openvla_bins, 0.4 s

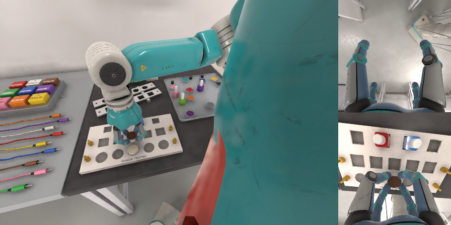R -110 67 389, -1 70 71, 90 32 -30, 26, tips 0 -19 123, 19 0 123, 0 20 123, -20 0 123. L -458 125 -338, 0 71 71, 50 -61 61, 126, tips 0 73 123, 73 0 123, 0 -73 123, -73 0 123. Base. Head -60 45. Camera 376, 0 -71 -71

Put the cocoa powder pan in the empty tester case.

101 150 115 126 127 126 21 128 128 128 128 128 128 127 128 128 128 128 128 128 128 128 128 128 128 255 128 128 128 128 128 128 128 128 128 128 128 128 128 128 128 128 128
